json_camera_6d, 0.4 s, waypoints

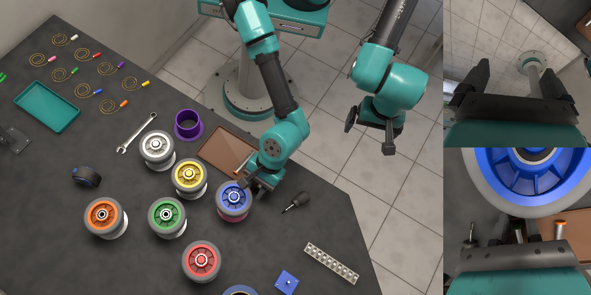R 95 118 1051, -27 70 66, -81 -53 24, 28. L 374 -47 946, -1 43 90, -96 -24 10, 94. Camera 1032, 1 -42 -91
{"right": {"position": [0.095, 0.118, 1.051], "rotation": [-0.518, 0.475, -0.711, -0.812, -0.534, 0.235], "gripper": 0.028}, "left": {"position": [0.374, -0.047, 0.946], "rotation": [-0.262, 0.872, -0.414, -0.965, -0.241, 0.104], "gripper": 0.094}}

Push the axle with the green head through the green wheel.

{"right": {"position": [0.093, 0.120, 1.059], "rotation": [-0.519, 0.475, -0.711, -0.812, -0.534, 0.236], "gripper": 0.028}, "left": {"position": [0.374, -0.047, 0.946], "rotation": [-0.262, 0.872, -0.414, -0.965, -0.241, 0.104], "gripper": 0.094}}
